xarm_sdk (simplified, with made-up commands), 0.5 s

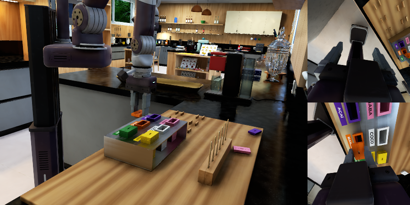R 233 -389 146, 0 0 -100, 75 -66 0, 33. L 348 39 337, 0 0 -100, 0 -100 0, 94. Base. Camera 93 -1193 404, 22 94 -27, 98 -21 6
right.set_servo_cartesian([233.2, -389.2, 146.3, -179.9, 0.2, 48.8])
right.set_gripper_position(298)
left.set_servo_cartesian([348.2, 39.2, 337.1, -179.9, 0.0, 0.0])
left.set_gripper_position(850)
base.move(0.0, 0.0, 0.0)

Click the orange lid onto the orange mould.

right.set_servo_cartesian([245.3, -385.2, 130.9, -179.7, -0.2, 49.8])
right.set_gripper_position(198)
left.set_servo_cartesian([348.0, 38.4, 337.2, -179.9, 0.1, 0.0])
base.move(0.2, 0.0, 0.0)
